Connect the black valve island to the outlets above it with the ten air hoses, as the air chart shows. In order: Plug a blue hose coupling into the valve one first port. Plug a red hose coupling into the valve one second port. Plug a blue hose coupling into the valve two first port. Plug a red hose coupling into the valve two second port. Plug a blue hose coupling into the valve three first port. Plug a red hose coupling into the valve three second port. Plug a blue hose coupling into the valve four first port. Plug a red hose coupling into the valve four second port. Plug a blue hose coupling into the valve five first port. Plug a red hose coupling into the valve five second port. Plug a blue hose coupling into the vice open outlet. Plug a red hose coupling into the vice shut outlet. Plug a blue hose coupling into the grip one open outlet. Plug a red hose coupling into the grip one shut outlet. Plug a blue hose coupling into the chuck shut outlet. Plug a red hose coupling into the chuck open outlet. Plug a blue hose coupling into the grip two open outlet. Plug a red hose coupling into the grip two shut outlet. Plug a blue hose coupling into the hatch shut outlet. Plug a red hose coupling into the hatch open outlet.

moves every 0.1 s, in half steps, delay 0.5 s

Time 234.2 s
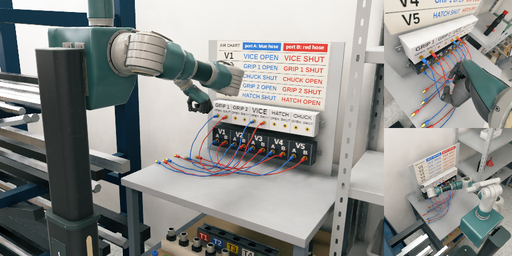C515 R506581627496595530597510479011t517529606i517566608m506543574r490541566l478539559e529537550

R437552488501464496500
R438556490501462496500e487518503
R441564495501462496500e484518504
R446574501501464496500e483524504
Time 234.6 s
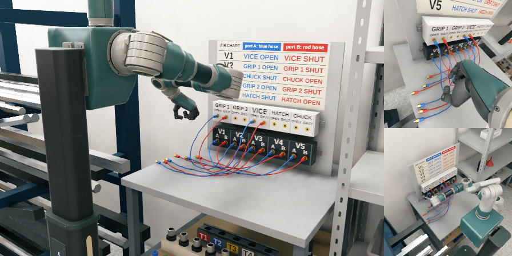C515 R492588623492595529600507507011t517529606i517566608m506543574r490541566l478539559e528539549

R451582504503466497500e479530503
R461578507503478497500e472532505
R475566510
R486538507
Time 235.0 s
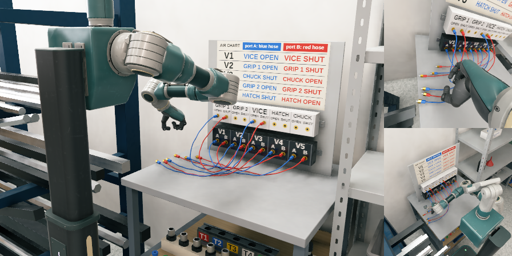C515 R478600621487596526594503534011t517529606i517566608m506543574r490541566l478539559e526544549

R496512501
R498500500
hold
hold
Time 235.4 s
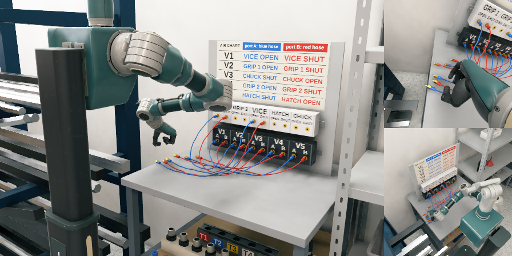C515 R468616622484596524584500555011t517529606i517566608m506543574r490541566l478539559e521550551

R493518504
R485538511500502500500
R482546512
R483544510500502500500e471518509
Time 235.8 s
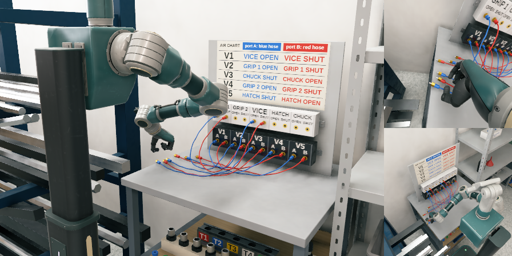C515 R467622623484596524584500555011t517529606i517566608m506543574r490541566l478539559e518553551

R488538507
R490530506
R495524503
R496518499
